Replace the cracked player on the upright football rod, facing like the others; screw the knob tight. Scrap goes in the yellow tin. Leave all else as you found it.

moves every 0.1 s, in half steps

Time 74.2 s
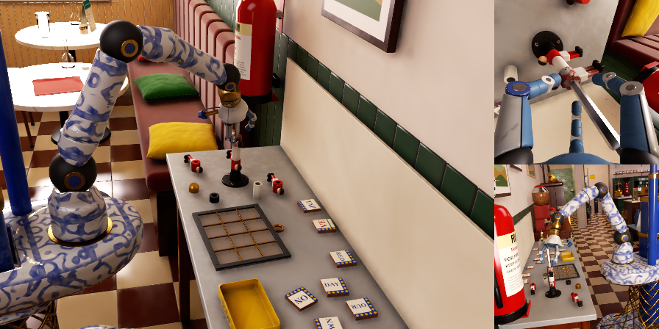C528 R502668618511585551524448582055t500465646i531518646m469518646e436579540

R501552503
R501540498
R499522497
hold
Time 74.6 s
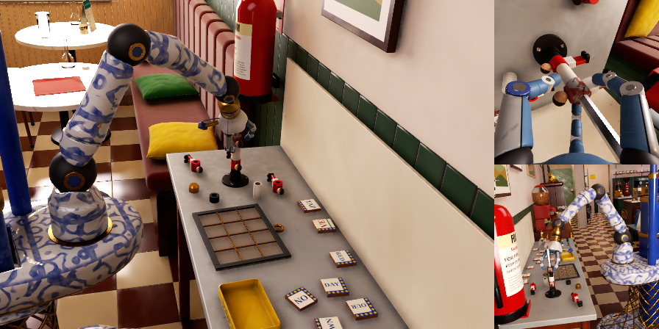C528 R502675618512585552524447581055t500465646i531518646m469518646e440581541

R500500500
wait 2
Rt500504500i496497500m505497500
R497500501t500510500i491495500m509495500
Rt500511500i490494500m510494500
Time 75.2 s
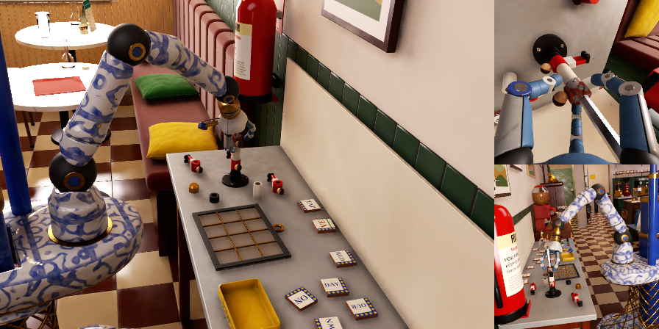C528 R502675618512585552524447581048t500468646i528516646m473516647e440581541

R497500501t500511501i490494500m510494500
Rt500505501i496498500m504498500
Rt500501499i496498498m505497498
Rt500503497i492497496m510494495
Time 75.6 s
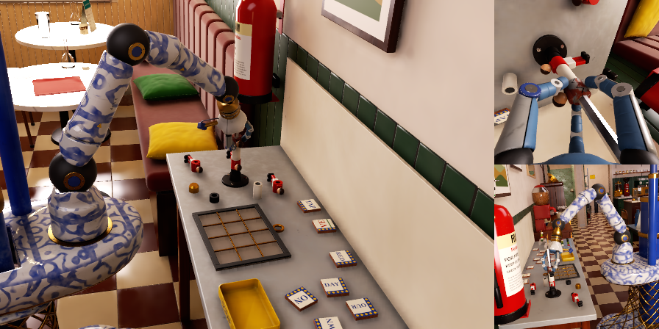C528 R501675618512585552524447581033t500476647i521511647m477513647e440581541

Rt500506496i490496495m513493493
hold
Rt500508498i489496496m514493494
R500496500t500507498
